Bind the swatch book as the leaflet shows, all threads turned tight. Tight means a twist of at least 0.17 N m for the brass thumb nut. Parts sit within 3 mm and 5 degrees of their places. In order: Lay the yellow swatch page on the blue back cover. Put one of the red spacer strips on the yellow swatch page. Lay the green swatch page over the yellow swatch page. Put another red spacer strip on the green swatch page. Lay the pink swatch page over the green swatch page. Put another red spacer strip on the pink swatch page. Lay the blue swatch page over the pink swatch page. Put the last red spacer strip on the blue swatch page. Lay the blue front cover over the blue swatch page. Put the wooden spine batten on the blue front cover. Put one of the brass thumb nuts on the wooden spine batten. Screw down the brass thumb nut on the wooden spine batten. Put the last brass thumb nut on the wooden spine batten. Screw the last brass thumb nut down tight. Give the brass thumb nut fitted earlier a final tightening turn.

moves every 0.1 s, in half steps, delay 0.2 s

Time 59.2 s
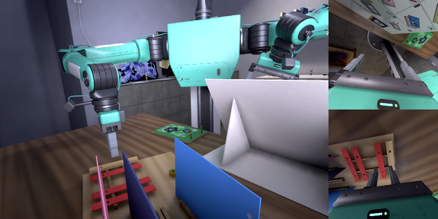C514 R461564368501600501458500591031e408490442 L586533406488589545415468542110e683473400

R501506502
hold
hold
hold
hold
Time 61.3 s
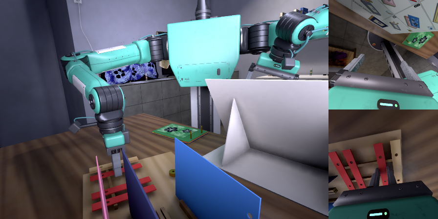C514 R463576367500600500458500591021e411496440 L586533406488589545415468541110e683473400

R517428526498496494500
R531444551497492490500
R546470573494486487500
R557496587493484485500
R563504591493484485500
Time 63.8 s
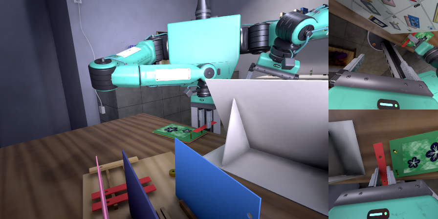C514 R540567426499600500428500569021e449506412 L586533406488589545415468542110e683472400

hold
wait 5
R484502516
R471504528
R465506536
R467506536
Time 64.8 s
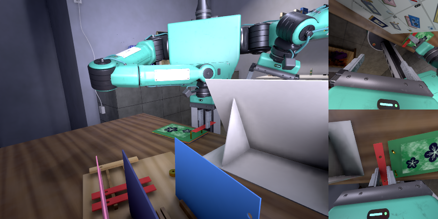C514 R538567428499600500428500569021e448506412 L587533406488588545415468541110e683472400

R475510527
R484512516
R492512509
R497510503
R499510503
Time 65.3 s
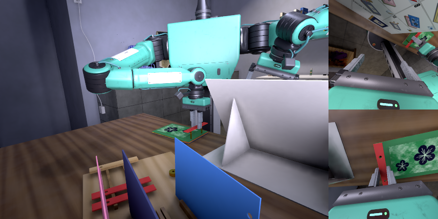C514 R531570434500600500428500569021e441509417 L586533406488589545415468542110e683472400

R499508503
R499506503
hold
R501500502
hold
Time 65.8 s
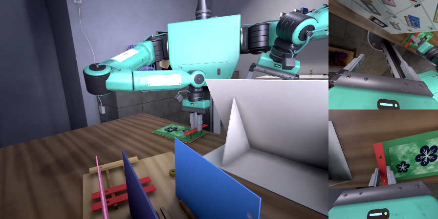C514 R531572434500600500428500569021e441510417 L586533406488589545415468541110e683472400

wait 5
R499500503
R498502501500498500500
R498506501
R499508503
R499510503
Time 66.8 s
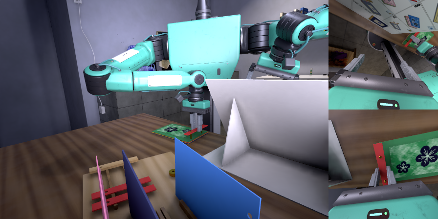C514 R531573434499600500427499569021e441510417 L586533406488589545415468541110e683472400

R499512503e498500501
R498522501
R498528501498500501511
R498522501
hold
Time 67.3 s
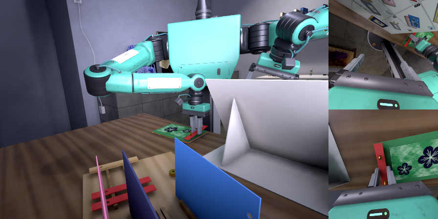C514 R531578434500600500427500569029e441512418 L586533406488589545415468542110e683473400

hold
R499494503
R499474503
R498448501500500500508
R493424492500498500500e494450487
R485414480498492501500e482434489
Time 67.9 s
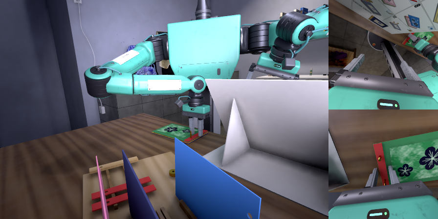C514 R531576434500600500427500569032e441511418 L586533406488589545415468541110e683472400

R468430451496484501500e461430504
R453454425494476502500
R447470412494472502500
R446472408494472502500
R446472408492472502500
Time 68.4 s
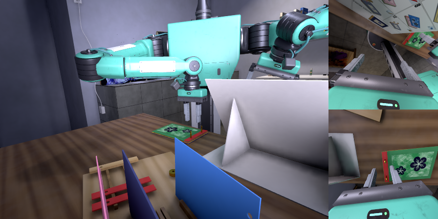C514 R524558422499600497419501558040e431494420 L586533406488589545415468541110e683473400

R446470408492472502500e458458528
R446472410492472501500e467464527
R446472410492472501500e470470524
R446472408492472502500e479474519 Le495498497
R446472410494472502500e484480516
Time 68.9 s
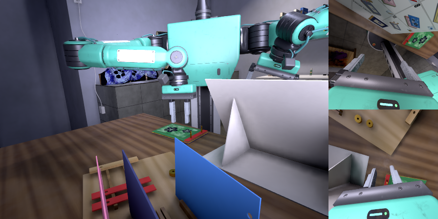C514 R511552399499600492407503538040e422485426 L586532406488589545415468541110e683472400

R448468409492470501500
R448474409492470501500
R448472409492472502500
R448472409492472502500
R448470409492472501500
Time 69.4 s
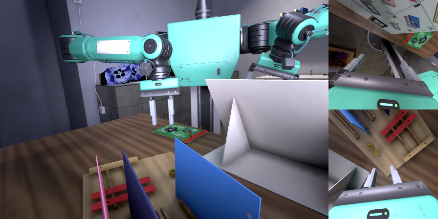C514 R497545374502599486401504511040e417480430 L586533406488589545415468542110e683472400

R449472411492472501500
R447472412492472502500e513490488
R449472411492470502500e516490484
R450470409492470501500
R451472411492472501500
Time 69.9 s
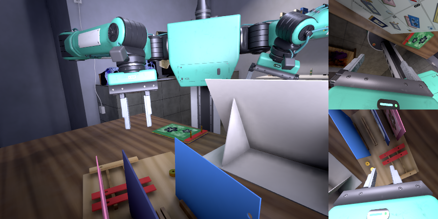C514 R483538349505598481401502486040e418478429 L586533406488589545415468542110e683472400

R455482418494474502500
R462494428494478502500
R478512450494486502500
R492526473496494501500
R498524488
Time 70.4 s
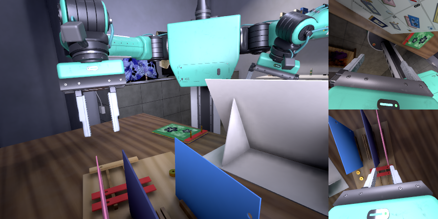C514 R469533324510597477408500461040e426478422 L586533406488589545415468542110e683472400

R501514496
R500504500
hold
hold
R503514497499498498500
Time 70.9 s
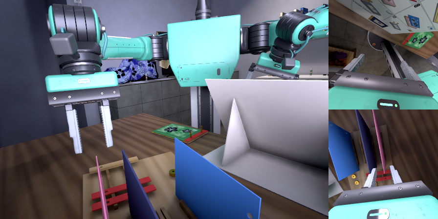C514 R469537321509597476409499459040e428480421 L586533406488589545415468542110e683472400

R503530491
R504542486
R503542484
R506542486
R504542486499500498500
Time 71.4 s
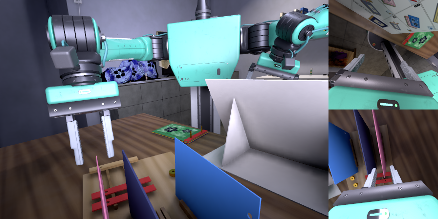C514 R470543319510597476409500458040e430483419 L586533406488589545415468541110e683472400

R503536489
R504526492
R501514497500500500500
hold
hold
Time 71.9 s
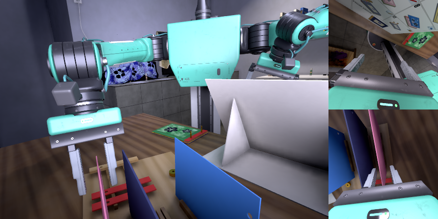C514 R471554315511596476409500458040e435489416 L586533406488589545415468542110e683472400

R501498502500500500460
hold
hold
hold
hold
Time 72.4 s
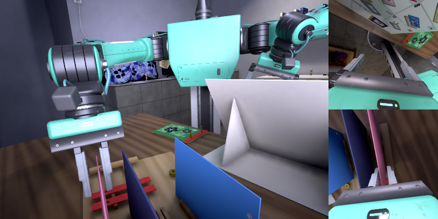C514 R471554315511597477409500458004e435489416 L586533406488589545415468541110e683472400

hold
R499496503
R499486503
R499474503
R501470502
R501474504
R499484504
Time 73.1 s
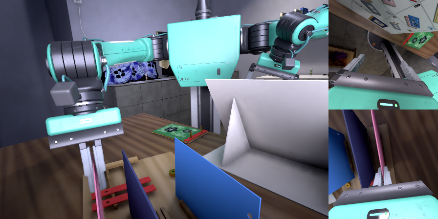C514 R471551315511597476409500458004e435487416 L586533406488589545415468541110e683472400

hold
hold
hold
R488486527
R475474554
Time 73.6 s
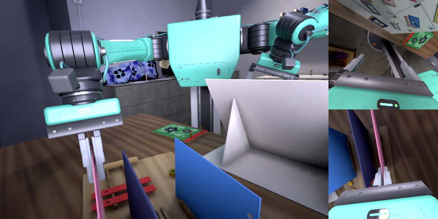C514 R471549315511597477409500458004e435487416 L586533406488589545415468541110e683472400

R462472577
R458480591
R456484598500500500500e422486577
R454486599e430488577
R454484599e437490579 Le497500497
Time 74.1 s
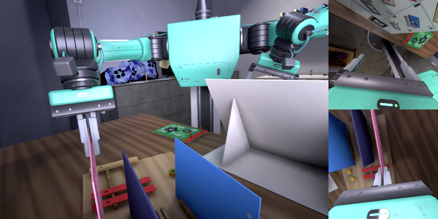C514 R462544335511596476409500458004e416483432 L586532406488589545415468541110e683472400

R454486601e439490585
R455486602
R461484601501500497500
R480482603510500491500
R504484604519500486500
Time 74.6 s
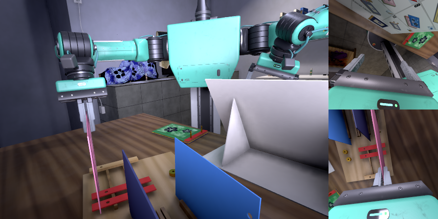C514 R450540361512596476409501459004e400480456 L586532406488588545415468541110e683472400

R529484592523500480500
R546484580526500477500
R553484573529500474500e495500512
R553486573529500472500e495498512
R551488576529502472500
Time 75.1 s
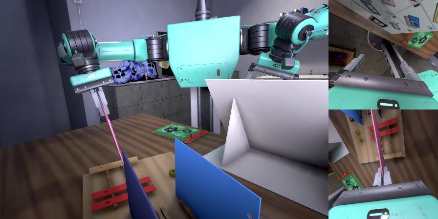C514 R457536382527596493411522461004e395481466 L586532406488589545415468541110e683472400

R550492577527502473500
R547492575526500471500
R546494578526500471500
R542498579526500471500
R540502580524500471500
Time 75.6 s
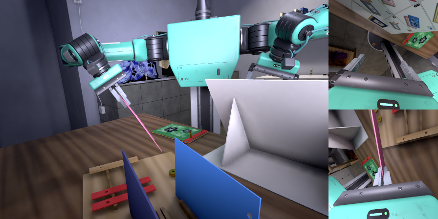C514 R471534404553583517421555473004e393483473 L586532406488589545415468542110e683472400

R538506580524498471500
R536508581524498471500e495514531
R534512580524498471500
R530516583524498469500
R529518583524498469500
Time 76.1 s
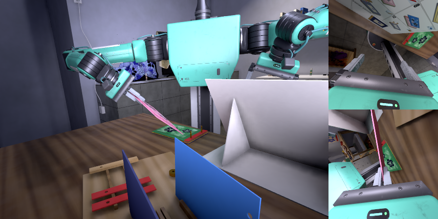C514 R481536425571561534439578488004e391488483 L586532406488589545415468542110e683472400

R524520583522496470500
R524522583523496472500
R523524585523496472500
R520526584522496470500
R518528578520496471500
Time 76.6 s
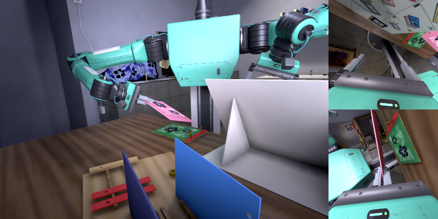C514 R487541445583534545461592503004e391492491 L586532406488589545415468541110e683472400

R515532567517496476500e503520503
R512536551514496483500
R507538527508498491500
R504536513
R502524506
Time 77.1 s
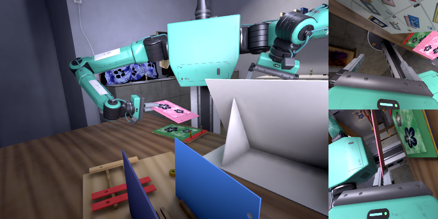C514 R491551462586507551481597518004e392499494 L586532406488589545415468542110e683472400

R501512504500500500500
R501504502
hold
hold
hold
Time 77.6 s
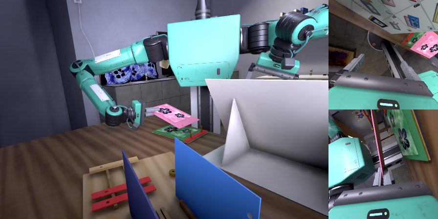C514 R491555463586507551481597518004e392501493 L586532406488589545415468542110e683472400

hold
hold
hold
R503500501
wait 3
R510500493499500498500
R519504486
R522506483
R522506485
R522504485
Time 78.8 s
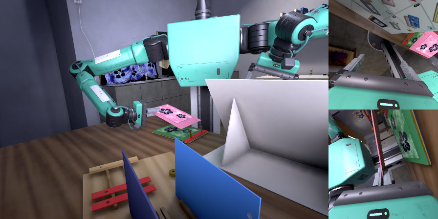C514 R494556460586506551482597518004e393504489 L586532406488589545415468542110e683472400

R520504485
R517508486501500497500
R512510492
R507510496
R502510499
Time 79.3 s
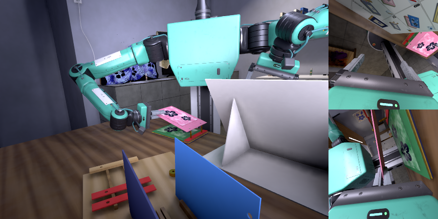C514 R499558456586505552483597519004e395508484 L586532406488589545415468542110e683472400

R501510502
R501508502
R501506502
hold
hold
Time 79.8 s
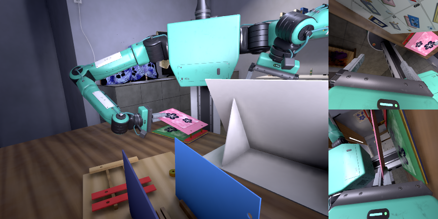C514 R499560456586505551484597518004e396509483 L586532406488589545415468542110e683472400

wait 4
R503490501
R503482501
R501484502
R499494503
R499504503
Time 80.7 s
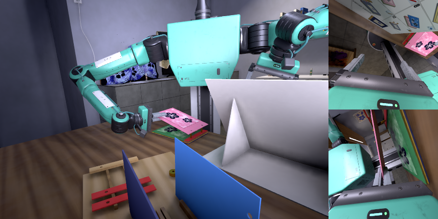C514 R499559456586505551483597519004e395508484 L586533406488589545415468541110e683472400

R499508503
R501508502
R501508502
R501506502
hold
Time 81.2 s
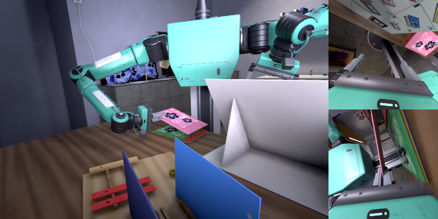C514 R499560456586505551483597519004e396509483 L586532406488589545415468542110e683472400

R501500502
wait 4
R503500501
R503504501
R503508501
R503510501501502502500
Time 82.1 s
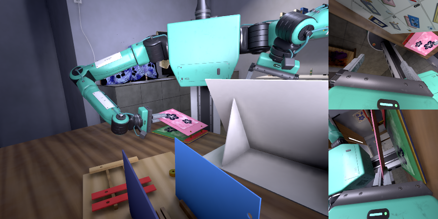C514 R499561456586505551483597519004e396510483 L586532406488589545415468542110e683472400

R504506499504502507500e501496489
R505500496507500508500
R504496499506500506500
R503498501
hold
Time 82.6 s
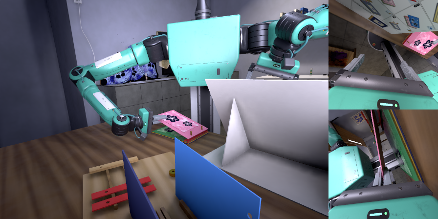C514 R500563456585507552479595522004e396509481 L586532406488589545415468542110e683472400

hold
R501500502500500500540
R501498502500500500540
R501498502500500500540
R500498500500500500540
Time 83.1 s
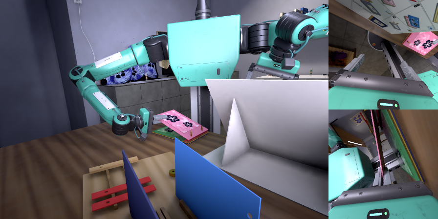C514 R500563455586507551478595523025e396509481 L586532406488589545415468542110e683472400

R500500500500500500540
hold
hold
hold
R490498507
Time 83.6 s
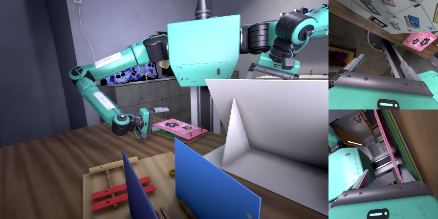C514 R500563455586507551478595523084e396509481 L586532406488589545415468542110e683472400

R471498515
R457498522
R449500525
R457484522
R471456515
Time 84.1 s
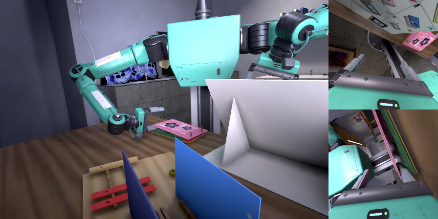C514 R493562458586507551478595523084e394507486 L586532406488589545415468542110e683472400

R485432499499502504460
R495422477499506511460
R499430452502512518460
R498454434504518526473
R495470424505522530500
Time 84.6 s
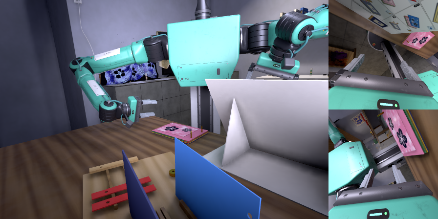C514 R487547455587514547472593524036e391496496 L586532406488589545415468542110e683472400

R494478422506522532500e498480482
R494482420504522532500e497478478
R494484420504524532500e500480473
R492486423503524530500
R492488423503522530500
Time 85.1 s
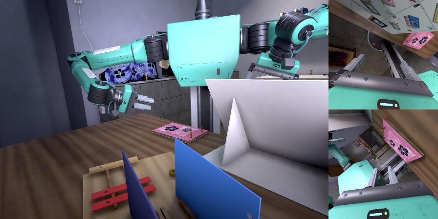C514 R485541434588538530453580536027e391490491 L586533406488589545415468542110e683472400

R490492423504522532500
R490494423504522532500
R490496421504524532500
R490500423504524532500
R488504424504522532500
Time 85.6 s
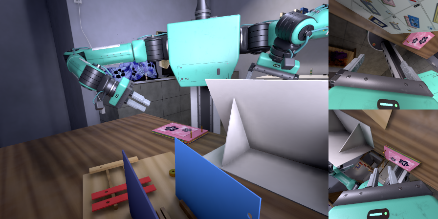C514 R482540412578561515441563550027e392487481 L586532406488589545415468542110e683472400

R488508424504522532500e515478436
R488512424504522532500e520474431
R488514424504522532500e521474433
R488518424504524532500
R487520425504524532500
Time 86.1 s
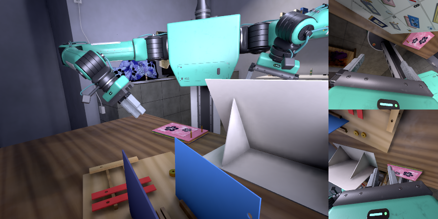C514 R479543392558581505437542565027e396481465 L586533406488589545415468542110e683472400

R487522426503522530500
R487526425504522532500
R485528427504522532500
R485530427504522532500
R485532427504522532500
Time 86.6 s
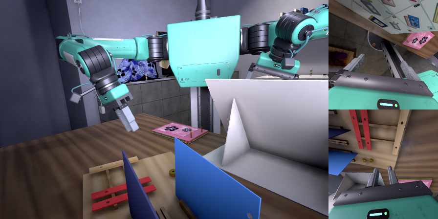C514 R475549373535594500442522578027e403477450 L586532406488589545415468542110e683472400

R485532427504522532500e565484421
R487538433503520530500e564494429
R489546440502518527500e565506433
R492552461502514518500e548520453
R494546481499508511500
